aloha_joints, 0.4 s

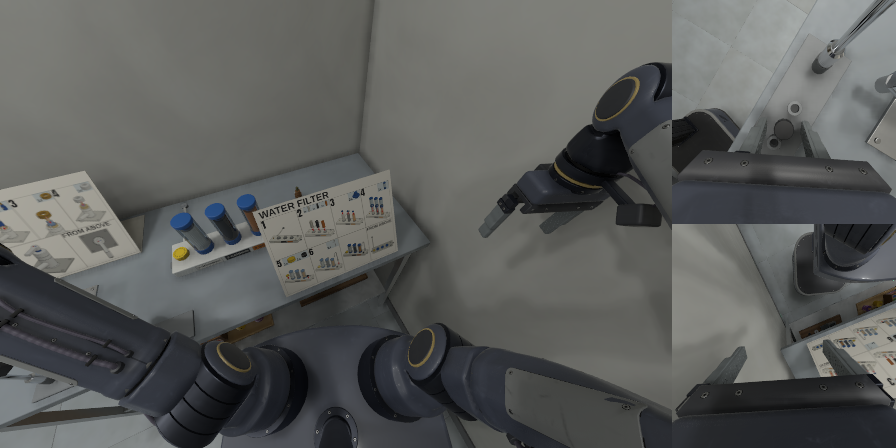R joints 34 -20 16 99 -14 94 -20, 260 -357 382, 0 0 -100, 0 100 0, 110. L joints 46 29 -29 102 -22 28 -94, 158 631 33, -22 21 -95, 70 72 0, 48. Torso joints 575. Base. Camera 45 -4 719, 59 -4 -80, -7 -100 0
[0.797, 0.498, -0.513, 1.782, -0.377, 0.491, -1.635, 0.43, 0.590, -0.342, 0.279, 1.724, -0.238, 1.632, -0.348, 1.00, 0.575, 0.000, 0.000, 0.000]

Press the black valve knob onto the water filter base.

[0.807, 0.508, -0.507, 1.783, -0.372, 0.476, -1.639, 0.12, 0.590, -0.341, 0.279, 1.724, -0.238, 1.632, -0.348, 1.00, 0.575, 0.000, 0.000, 0.000]
